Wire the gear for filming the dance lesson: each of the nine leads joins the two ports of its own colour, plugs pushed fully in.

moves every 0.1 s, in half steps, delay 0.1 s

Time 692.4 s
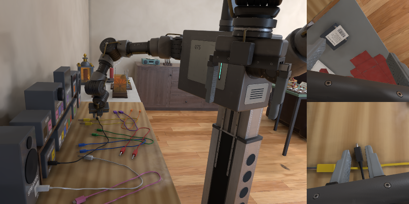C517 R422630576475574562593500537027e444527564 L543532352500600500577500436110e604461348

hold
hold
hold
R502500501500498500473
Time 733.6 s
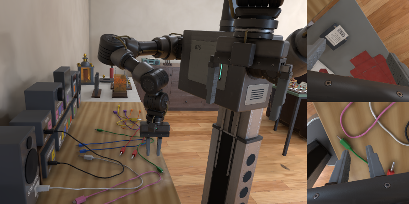C517 R502613446501599487400500492029e455518486 L543533352500600500577500436110e604461348

R379482513456518498500
R394492547453518499500
R412500573452518501500
R437508598456518502500
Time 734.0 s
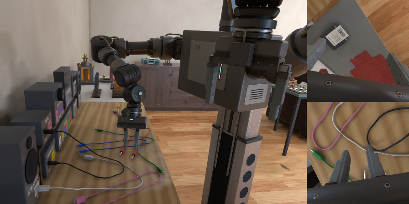C517 R481611453499591459400500504029e441525524 L543533352500600501577500436110e604461348

R455514611460516504500e520582759
R475522615466514504500e554580748
R484530609471512504500e579568723
R492538587477508504500
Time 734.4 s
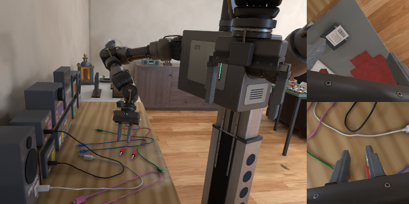C517 R474615474492579439401500514029e449539570 L543532352500600500577500436110e604461348

R495540562486506503500
R499528532493502502500
R500512511
hold
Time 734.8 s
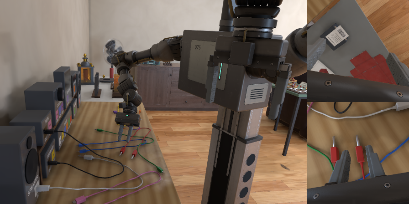C517 R473621483489575434401500516029e457544585 L543532352500600500577500436110e604461348

hold
hold
R502516494500502500500
R501532487
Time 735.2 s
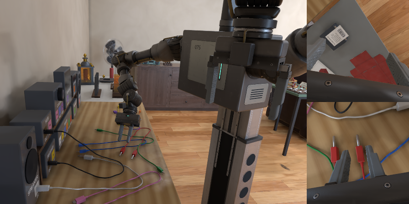C517 R474621483489575434401500516029e458544585 L543532352500600500577500436110e604461348

R501544487498502499500
R499540491
R499536497
R500526500
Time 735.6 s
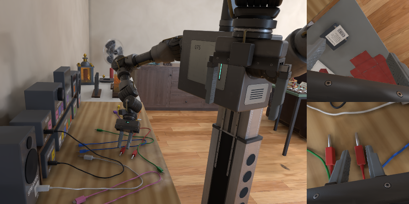C517 R474628480489574434402501517029e458550582 L543533352500600500577500436110e604461348

R502516501
hold
hold
R500500500500500500471
hold
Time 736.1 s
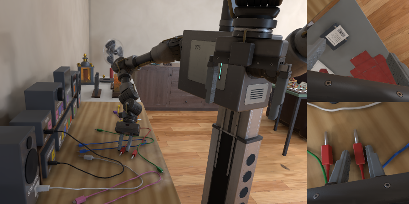C517 R474631481489574434402500517029e459552581 L543532352500600500577500436110e604461348

hold
hold
hold
hold
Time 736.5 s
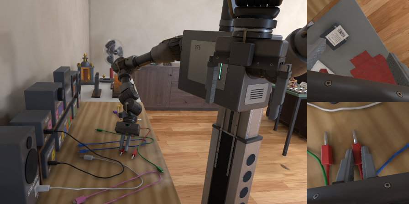C517 R474631481489574434402500517014e459552581 L543532352500600500577500436110e604461348

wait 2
R495470513500504500500
R486440531500508500500
R470430568500516500500
R459444600500522500500
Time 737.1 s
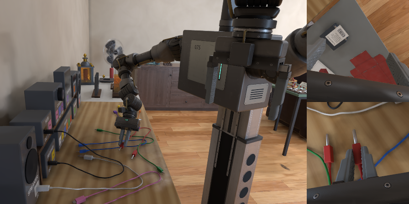C517 R471623486485574435403500522014e460545589 L543533352500600500577500436110e604461348

R450458624500528500500e563424608
R445468631499530502500e573424601
R443476632499530502500
R443482632500530500500
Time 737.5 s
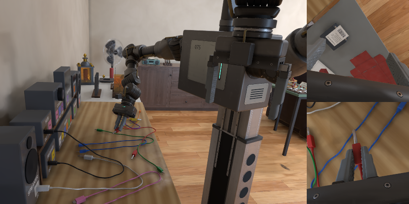C517 R461616511473574439409500541014e474531609 L543532352500600500577500436110e604461348

R443484632500532500500
R443488632500532500500
R443490632499532502500
R440492633500530500500e562454539
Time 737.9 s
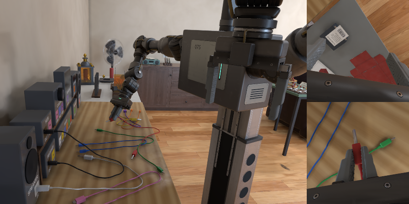C517 R451613533462574444418500557014e485521618 L543532352500600500577500436110e604461348

R439494635500530500500e558462529
R440494633500532500500e551466524
R441496631502532501500e540472518
R441498631502532501500
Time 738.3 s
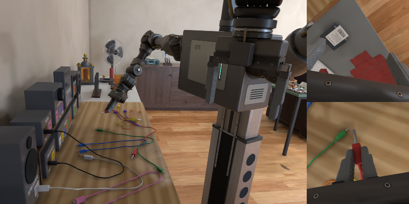C517 R438612563450574455433500574014e498512625 L543532352500600500577500436110e604461348

R438500633501530503500
R438502633499530502500
R436504634500530500500
R434504631500532500500
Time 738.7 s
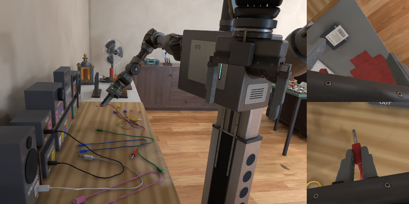C517 R426612588442573465449500586014e501510626 L543532352500600500577500436110e604461348

R433506630502532501500e493512497
R433508629502532501500
R431512628502530501500
R427514622502530501500
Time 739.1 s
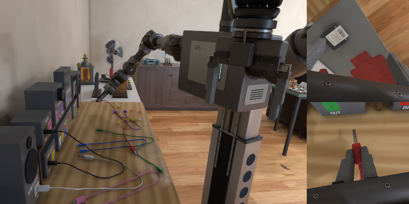C517 R413614614436574478468500595014e497513624 L543532352500600500577500436110e604461348

R423522612502528501500
R419530593502524501500
R427538556502514501500
R441540520
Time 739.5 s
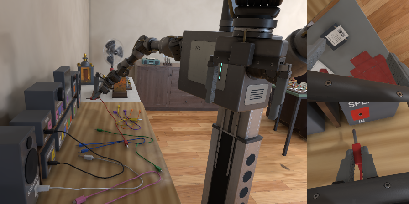C517 R398619632433573488483500599014e485523618 L543532352500600500577500436110e604461348

R466528500500502500500
hold
hold
hold
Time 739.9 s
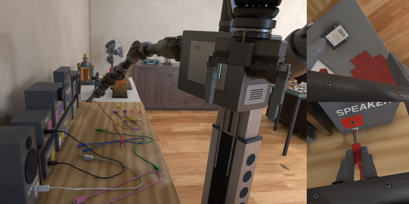C517 R393622632433573489484500599014e480528614 L543532352500600500577500436110e604461348

hold
hold
R498502499
hold
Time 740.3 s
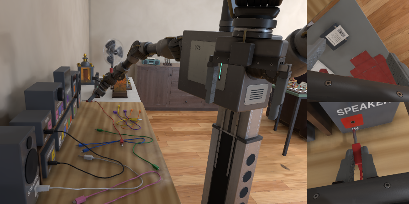C517 R393622632433573489484500599014e480528614 L543532352500600500577500436110e604461348

hold
hold
R490500498
R481502499
R484502498
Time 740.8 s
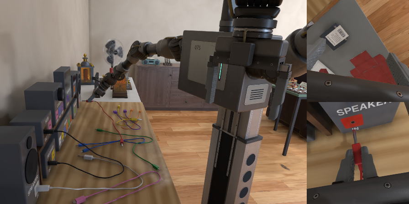C517 R392623632433573489484500599014e479530613 L543532352500600500577500436110e604461348

R492502499501502503500
R498498499501502503500
hold
hold
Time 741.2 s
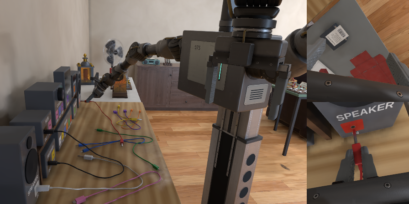C517 R391623632432573490484499599014e479530613 L543532352500600500577500436110e604461348

R500500500
hold
R496502500
R490502498499498497500
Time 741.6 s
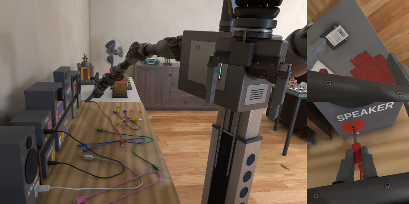C517 R390623632432573490484499599014e479530613 L543532352500600500577500436110e604461348

R480502497
R470502495
R462502494
R460502493
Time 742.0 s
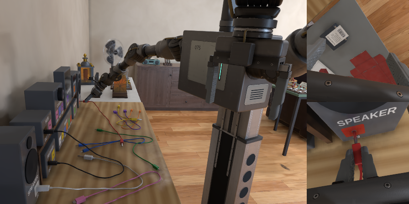C517 R386623631433574489483500599014e475534609 L543532352500600500577500436110e604461348

R455500494
R452500492e472548457
R451502494500502504500
R464502495
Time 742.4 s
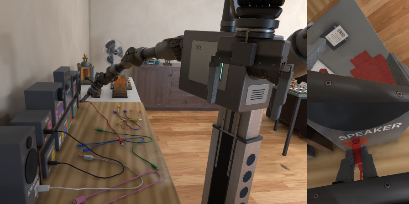C517 R381623630435575488483501599014e472539604 L544532352500600500577500436110e604461348

R474502496 L493502502
R487502499 L490500503
R497502501 L491500501
R502502501
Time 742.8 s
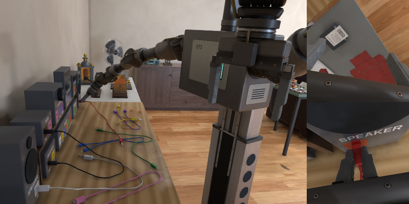C517 R381623630435575489484500599014e472538605 L544532352500600500577500436110e605461348

R504502500 L496500500
R504500500
L497500501
R504500500 L497500501
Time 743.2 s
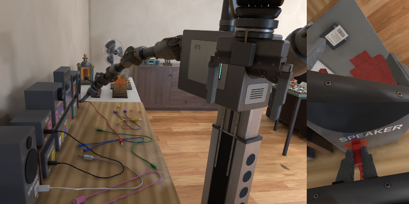C517 R381623630434574489484500599014e472537606 L543532352500600500577500436110e605461348

hold
hold
R506502502499500502511
R506502502
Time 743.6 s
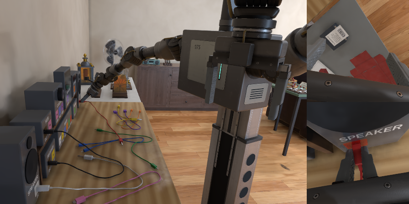C517 R381623630434574489484500599014e472537606 L543533352500600500577500436110e604461348

R506502502
hold
R503494499 L502498501
R522476500
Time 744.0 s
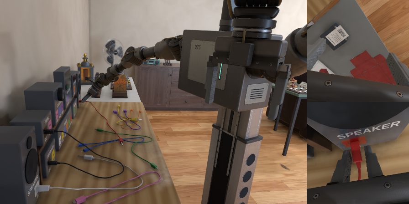C517 R383624631433574489484500599025e473537606 L543532353500600500577500436110e604461348

R545456496499496502500
R567442470500484500500
R574442436500468500504 L504500500
R567450399498452499500
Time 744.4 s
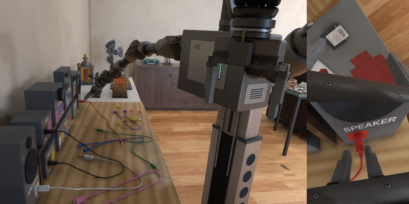C517 R391616628434574485478500598025e485522618 L543532352500600500577500436110e604461348

R559466381498444499500
R554478371499442497500
R559486370501444498500
R562492372500446500500
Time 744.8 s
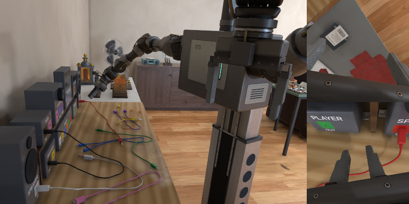C517 R403609605443574464446500584029e493516623 L543532352500600500577500436110e604461348

R566494373498448499500
R567498376498448499500
R567500376499450497500
R569504377501450498500e490506498
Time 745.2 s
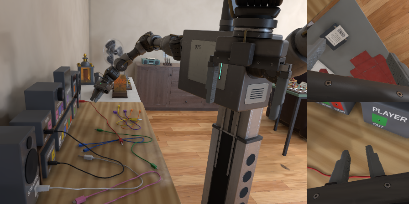C517 R416608581458574447421500561029e494514623 L543532352500600500577500436110e604461348

R571504377500452500500e489510496
R574506381498454499500
R577508384499456497500
R576510386501456498500
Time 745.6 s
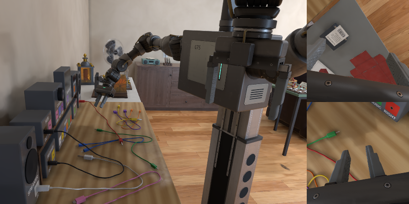C517 R430609558477574437406500534029e491516621 L543532352500600500577500436110e604461348

R575510388500458500500
R577512388500458500500
R579512389500460500500
R580514394500460500500
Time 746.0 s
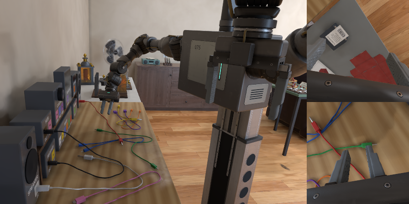C517 R443611539493574433400500510029e485519618 L543532352500600500577500436110e604461348

R579518395500462500500
R578524397501462498500e438538448
R573528404501466498500e437538441
R560532422500472500500
